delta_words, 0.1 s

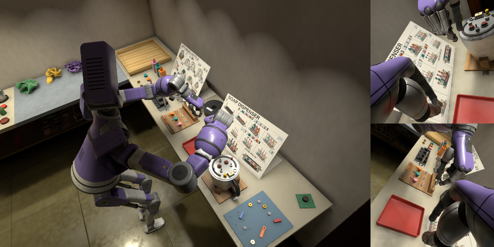R 32 891 733, 0 100 0, -32 0 95, 10, tips 15 29 124, 15 65 126, 7 43 74, -10 40 66. L -30 908 884, 0 100 0, -93 0 37, 0, tips 15 -36 124, 16 -58 125, 6 -44 64, -10 -42 57. Base. Camera 1151, -8 74 67, 99 11 0

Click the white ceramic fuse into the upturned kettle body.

R away 1 open 1t500500500i501499500m500500500r500500500 L away 1 open 1t501493498i501506497m500500500r500500501 B500466501
